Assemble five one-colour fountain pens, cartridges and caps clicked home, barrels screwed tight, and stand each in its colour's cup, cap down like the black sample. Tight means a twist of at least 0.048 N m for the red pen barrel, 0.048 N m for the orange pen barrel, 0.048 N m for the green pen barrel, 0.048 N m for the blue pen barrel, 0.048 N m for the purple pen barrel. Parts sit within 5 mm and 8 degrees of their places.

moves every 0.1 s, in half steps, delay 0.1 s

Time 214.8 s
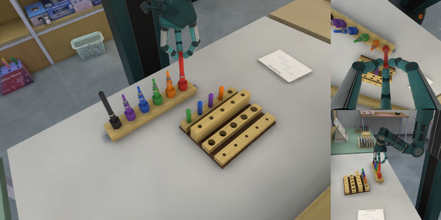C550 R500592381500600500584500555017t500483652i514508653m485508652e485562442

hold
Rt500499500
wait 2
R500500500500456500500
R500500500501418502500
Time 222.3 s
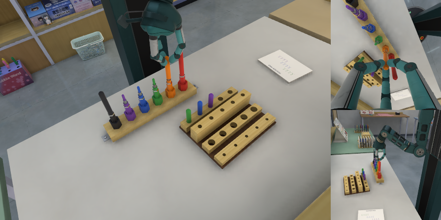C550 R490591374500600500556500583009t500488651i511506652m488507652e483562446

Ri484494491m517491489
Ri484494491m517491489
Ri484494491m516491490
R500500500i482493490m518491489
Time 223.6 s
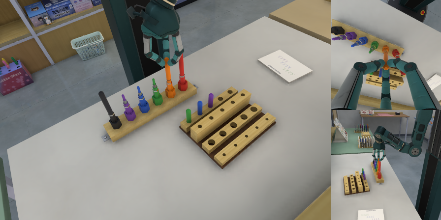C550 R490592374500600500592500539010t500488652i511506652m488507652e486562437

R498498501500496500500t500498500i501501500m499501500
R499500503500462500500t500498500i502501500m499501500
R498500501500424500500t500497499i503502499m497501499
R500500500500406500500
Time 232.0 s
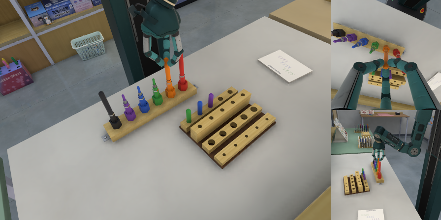C550 R490592374500600499593500538012t500486653i512507653m487507652e486562437

R500500500500460500500t500498499i502501499
R500500500500424500500t500497500i503502500m497502500
R498500501500406500500t500497500
R498500501500402500500
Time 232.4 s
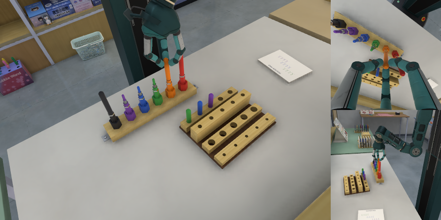C550 R490592374500600500573500569017t500483652i515508652m485509652e484562444

R501500502500402500500t500498500i502501500
R500500500497408499500t500502500i498499500m502499500
R499500498497440499500t500504500i496498500m504498500
R499500498499474498500
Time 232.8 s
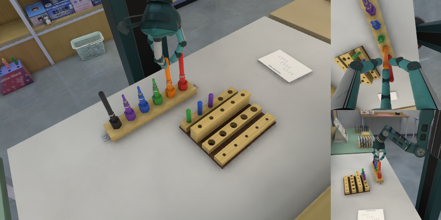C550 R490592374500600500513500599019t500482652i515509652m485509652e483562451

R500500500500492500500t500501499i498499499m502499499
Rt500506497i492496496m508496496
Rt500511495i486492492m514492492
Rt500514493i483490489m518490489
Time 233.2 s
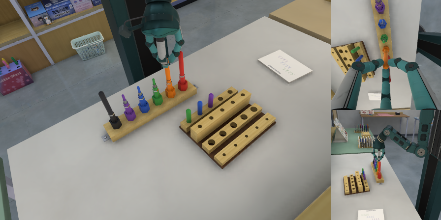C550 R490592374500600500507500600010t500486651i511507651m488507651e483562451

hold
R500500500500516500500t500512494m516491490
R500500500500552500500i484491490
R500500500500584500500
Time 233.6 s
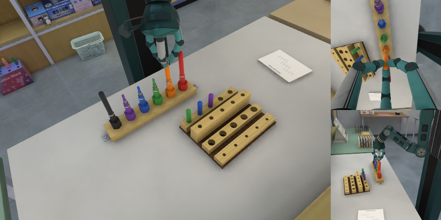C550 R490592374500600500516500599008t500487651i511506651m489506651e482562450

R500500500500596500500
R502500499500598500500
R502500499500598500500
R502498499500584500500t500507497i490494495m510494495
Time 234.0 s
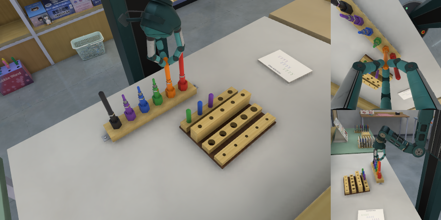C550 R490592374500600499576500565008t500487651i511506651m489506651e485562441

R500498500501550502500t500501499i498499499m502499499
R500500500503520501500t500499500i501500500m499500500
R500500500502504499500t500499500i501501500m499501500
R500500500500484500500t500498500i501501500m499501500
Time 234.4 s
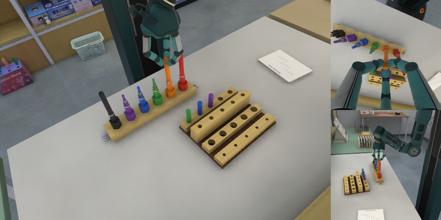C550 R490592374500600500593500537012t500486651i512507651m488507651e486562437

R500500500500448500500
R500500500500416500500
R498500501500404500500
R499500503499402498500t500499500i502501500m498501500
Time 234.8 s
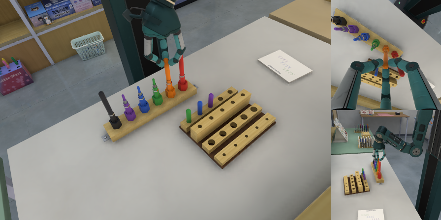C550 R490592374500600500569500573014t500484651i513507651m487508652e484562445

R500500500499402498500t500498500
R501498497497416499500t500502501i498499501m502499501
R499498498497450499500
R500500500500480500500
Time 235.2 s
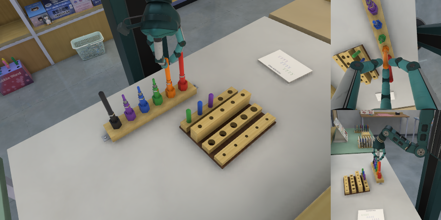C550 R490592374500600500512500599015t500484652i513508652m486508652e483562450

R501502502500496500500t500503498i495497497m505497497
R500502500500516500500t500508496i488493493m512493493
R498500501500552500500t500511495i485492491m515492491
R500500500500582500500t500512494i485491490m515491490
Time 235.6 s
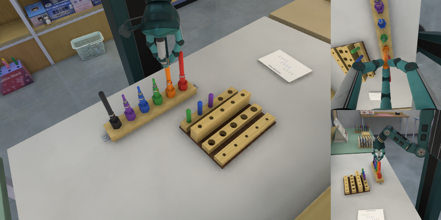C550 R490592374500600500516500599009t500486651i511506651m489506652e483562450

R502500499500596500500i485491490m516491490
R502500499500600500500i485491491m515491491
R502498499500598500500
R499498498501584502500t500507497i491495495m509495495
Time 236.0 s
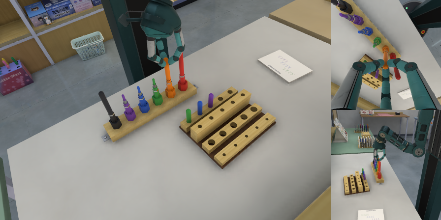C550 R490592374500600500576500565009t500487651i511506651m489506651e485562441

R499498498501550502500t500501499i498499499m502499499
R500500500500520500500t500499500i501500500m499500500
Rt500499500i501501500m499501500
R500500500502486499500t500498500i501501500m499501500
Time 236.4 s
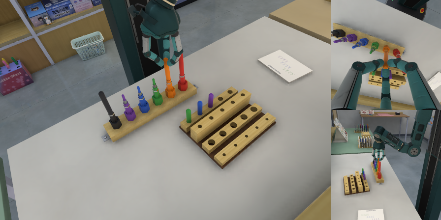C550 R490592374500600499593500537012t500485652i512507652m488507652e486562437

R500500500503448501500t500498500i502501500m498501500
R500500500500416500500i501501499m499501499
R501500502500402500500i502501500m498501500
R499500503499400498500t500498500i502501500m498501500
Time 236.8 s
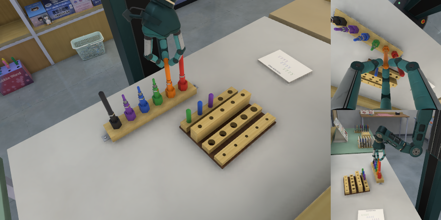C550 R490592374500600501569500573016t500483652i514508651m486508651e484562444

R498500501499402498500t500498501i502501501m498501501
R499498498497416499500t500503501i498499501m502499501
R501500497497450499500
R500500500497482499500t500502500i499499500m501499500
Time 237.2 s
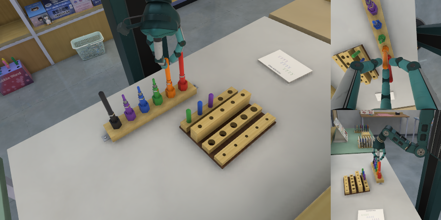C550 R490592374500600500511500599017t500484653i514508652m485508652e483562450

R501500502500496500500t500504498i495497497m505497497
R500500500500514500500t500501500i499500500m501499500
R500500500500552500500t500503499i496498499m504498499
R500500500500584500500t500508496i490494495m510494495
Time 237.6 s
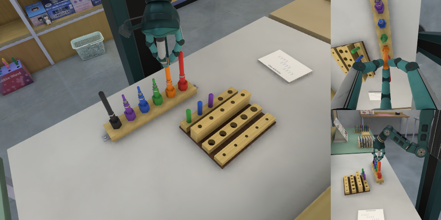C550 R490592374500600500516500599013t500486652i513507652m487507652e482562450

R500500500500598500500t500513493i483490490m517490490
R501500497500598500500t500512494i486492491m515492491
R502500499500598500500t500510495i487493492m513492492
R502498499501584502500t500506497i492496495m508495495
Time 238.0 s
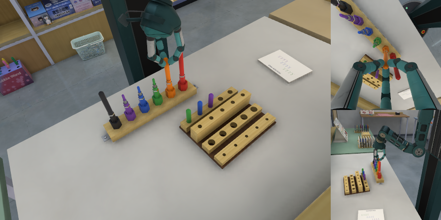C550 R490592374500600499576500565009t500487651i511506651m489506652e485562441

R500498500501550502500t500501500i499499500m501499500
R500498500500520500500t500499500i501500500m499500500
R500500500t500498500i501501500m499501500
Rt500498499i501501499m498501499
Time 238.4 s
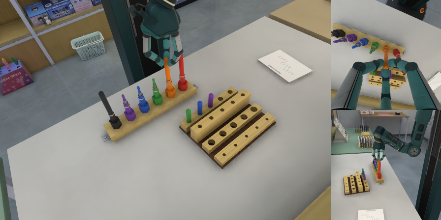C550 R490592374500600499593500537012t500486652i513507652m487507652e486562437

Rt500498500i502501500m498501500
Rt500498500i502501500m498501500
Ri502501500m498501500
R500500500502474499500t500498500i502501500m498501500
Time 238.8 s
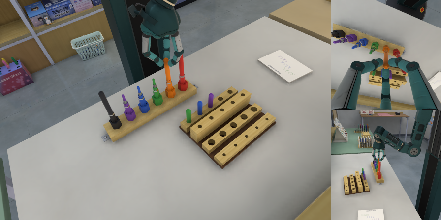C550 R490592374500600499593500538017t500483652i514508652m486508652e486562437

R498500501502436499500t500498501i502501501
R499500503500410500500m499501501
R499500503498402501500
R500500500498402501500
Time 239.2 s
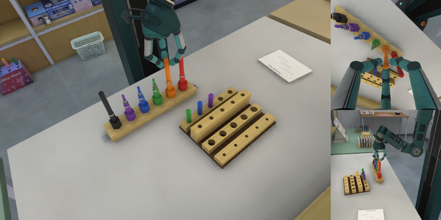C550 R490592374500600501564500576021t500481653i516509652m484509652e483562445

R500500500499402498500t500501500
R500498500499426498500t500505500i496497500m505497500
R499498498497462499500t500505500
Rt500501499i498499499m502499499
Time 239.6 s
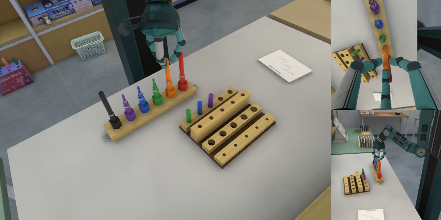C550 R490592374500600500510500599017t500484653i515509653m485508653e483562451

R500502500500498500500t500506498i493496497m507496497
R500500500500524500500t500509496i489494494m511494494
R500500500500564500500t500513494i485491491m515491491
R500500500500590500500t500513493i484491490m516491490
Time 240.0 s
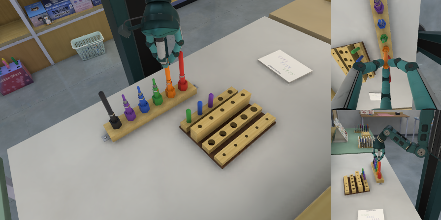C550 R490592374500600500520500598010t500487652i512507652m489506652e483562449

R500500500500598500500t500511495i486492492m514492492
R502500499500598500500t500510495i487493493m513493493
R502500499500598500500t500509496i488493494m512493494
R502500499501574502500t500504498i494497497m506497497
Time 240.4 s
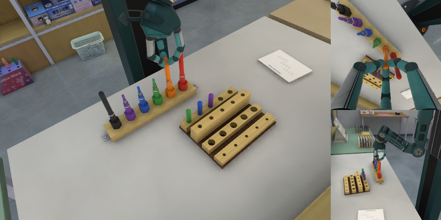C550 R490592374500600499579500561009t500488652i511507651m489506651e485562440

R500500500503538501500t500500499i500500499m500500499
R500500500502512499500t500499500i501500500m499500500
Rt500499500i501501500m499501500
R500500500500476500500t500498500i502501500m498501500
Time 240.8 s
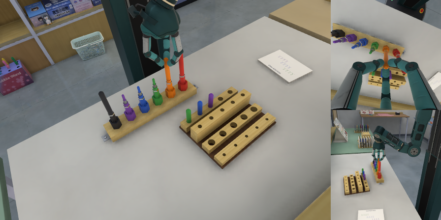C550 R490592374500600500593500538012t500486652i513507652m488507652e486562437

R500500500500436500500t500497500i502501500
R500500500500410500500
R499498503500402500500t500498500i501501500m498501500
R499498503500402500500t500498500i502501500m498501500
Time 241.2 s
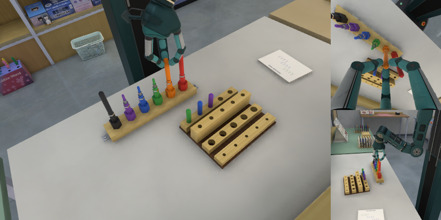C550 R490592374500600501565500576017t500483652i515508652m486508652e483562445

R500500500497402499500t500499501i501501501m499501501
R499500498497426499500t500504501i497498501m503498501
R499500498497462499500i497498501
R500500500500488500500t500502499i499499499m502499499
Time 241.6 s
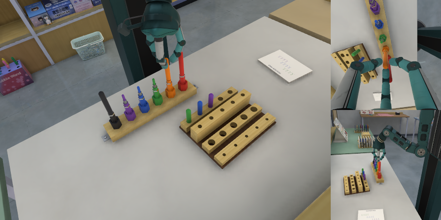C550 R490592374500600500510500599016t500484653i515508653m486508653e483562451

Rt500506497i493496496m507496496
R500500500500526500500t500501500i498499500m501499500
R500500500500564500500t500503499i496498499m504498499
R500500500500590500500t500508497i490494495m510494495
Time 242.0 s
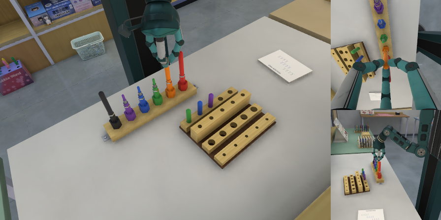C550 R490592374500600500521500598012t500486652i512507652m488507652e483562449

R500500500500598500500t500513493i485491490m516491490
R502500499500598500500t500510495i488493493m513493492
R502500499500598500500t500507497i491495495m509495495
R502498499500574500500t500503499i496498498m504497498
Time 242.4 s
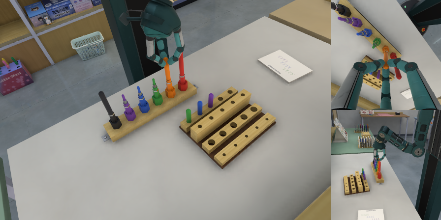C550 R490592374500600500580500561009t500488652i511506651m489506652e485562440

R500498500501538502500t500499500i500500501m500500501
R500500500501512502500i501500500m499500500
Rt500499500i501501500m499501500
R500500500502474499500t500498499i502501499m498501499
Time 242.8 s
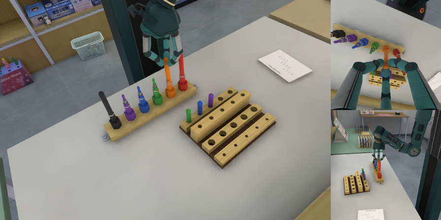C550 R490592374500600499593501538012t500486652i513507652m488507653e486562437

R500500500502436499500t500497500i503502500m497502500
R500500500500410500500t500497500
R498500501500402500500
R498500501499402498500t500498500m498501500
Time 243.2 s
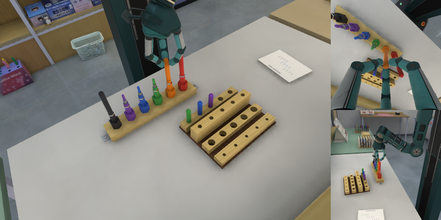C550 R490592374500600501564500576018t500483652i515509652m485509652e483562445

R500500500499404498500t500500501m501500500
R500500500497426499500t500504500i496498500m504498500
R499500498497462499500
R500500500500488500500t500501500i499500500m501500500
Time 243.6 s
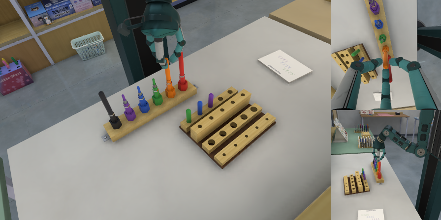C550 R490592374500600500510500599016t500484652i514508652m486508653e483562451

R500500500500498500500t500505498i495497497m506497497
Rt500510495i488493493m512493493
Rt500515493i482490489m518490489
hold
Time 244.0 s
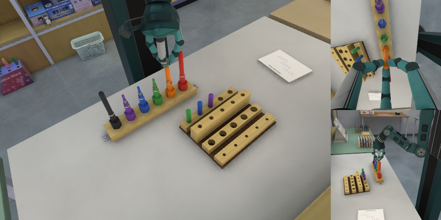C550 R490592374500600500508500600009t500487651i512507651m489506651e483562451

R500500500500504500500
R500500500500536500500t500512494i485491491
R501500502500572500500t500511494i486492491m515492491
R501500502500592500500i486492492m514492492
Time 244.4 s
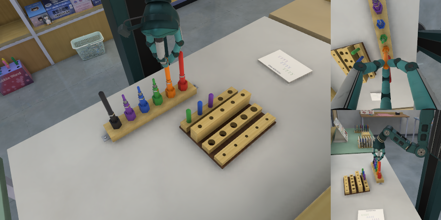C550 R490592374500600500525500597008t500488651i511507651m489506651e483562449

R502500499500598500500t500510495i487492492
R501498497500598500500m513492492
R501498497501594502500t500508496i489494494m511494494
R502500499501564502500t500503499i496498498m504498498
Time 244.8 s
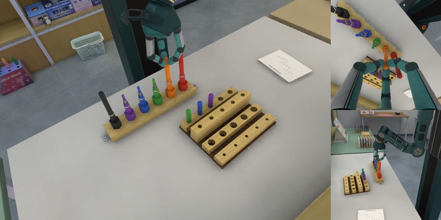C550 R490592374500600499582500557009t500488651i511507651m489506651e485562440

R500500500500530500500t500499500i501500500m499500500
hold
R500500500502496499500t500498500i501501500m499501500
R500500500502462499500t500498500i502501500m498501500
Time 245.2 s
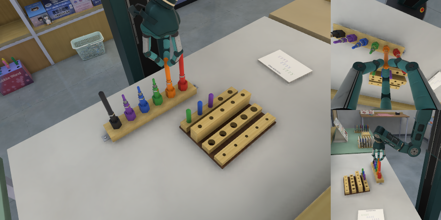C550 R490592374500600499593500538012t500486652i513507651m488507652e486562437

R500500500500426500500t500498500
R500500500500406500500
R501500502500402500500t500498500i501501500m498501500
R498498501497402499500t500498500m498501500
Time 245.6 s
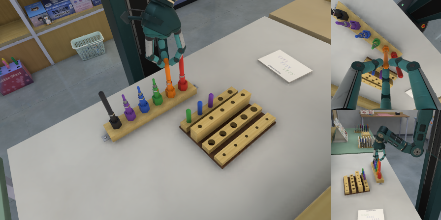C550 R490592374500600501560499580016t500484652i515508651m486508652e483562446

R500500500497408499500t500501501i500500501m501500501
R500500500497436499500t500504501i498499501m503498501
R500500500500470500500t500504500
R500500500500492500500t500503499i497498499m503498499
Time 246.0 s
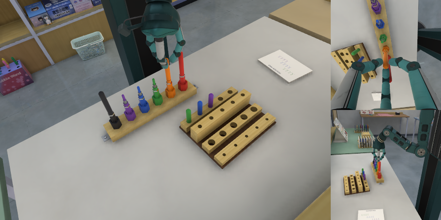C550 R490592374500600500509500600015t500485653i514508652m486508653e483562451

R499500498500504500500t500501500i498499500m501499500
R500500500500536500500i498499500
R501500502500574500500m501499500
R500500500500594500500i498499500
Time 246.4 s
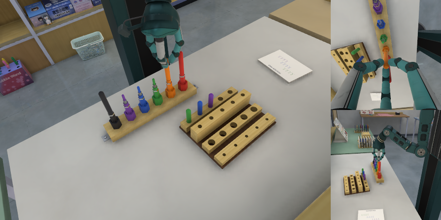C550 R490592374500600500525500597013t500486653i513507653m487507653e483562449

R499500498500598500500t500501499m502499499
R502500499500598500500i498499499
R502500499500594500500t500499499i499500499m501500499
R501500497501564502500t500495499i504502499m496502499
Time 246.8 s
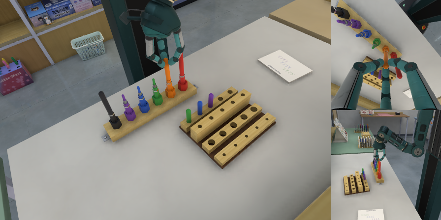C550 R490592374500600499582500557012t500486653i512507653m488507653e485562440

R500498500501528502500t500494499i505503499m495503499
R500498500500508500500t500496500
R500500500500498500500i502501500m498501500
R500500500502464499500t500500501
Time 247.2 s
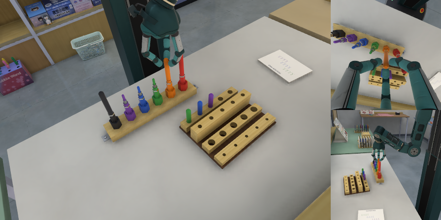C550 R490592374500600499593500538022t500480652i517510652m483510652e486562437

R500500500502426499500i500500501
R500500500500406500500
R499500503498402501500
R499500503499402498500
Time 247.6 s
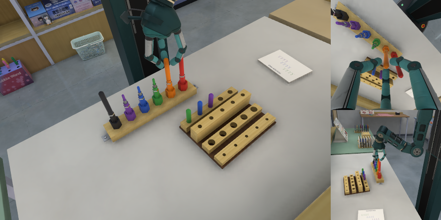C550 R490592374500600501561500580023t500480653i517510653m483510652e483562446

R500500500499406498500t500503500i498499500m501500501
R499500498497436499500t500506500i495497500m503498501
R499500498497470499500
Rt500502500i499499500
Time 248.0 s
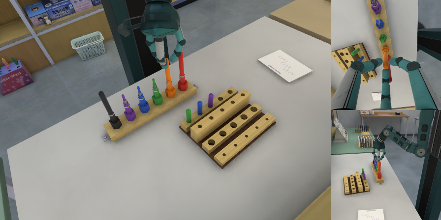C550 R490592374500600500509500600017t500484653i514508653m484509653e483562451

R500500500500504500500t500505498i494497497m506496497
R501500502500536500500t500501500i499499500m503499500
R501500502500574500500m502499500
R500500500500594500500
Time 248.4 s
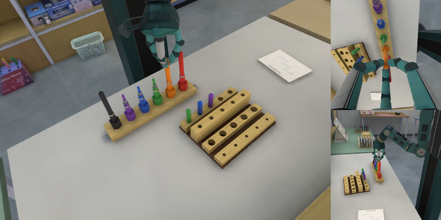C550 R490592374500600500525500597012t500486653i512507653m487508653e482562449

R501500497501598502500
R501500497501598502500m502499499
R502500499500594500500t500499499i500500499m500500499
R500500500500564500500t500494499i504502499m496502499
